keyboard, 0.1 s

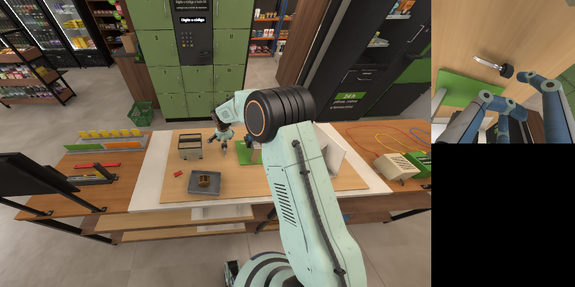R 54 613 572, 11 96 26, -12 -25 96, 50, tips 0 29 103, 31 18 147, -31 18 147. Base. Head -4 48. Camera 1559, 0 74 67, 100 0 0

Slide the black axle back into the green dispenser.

> f6 x1
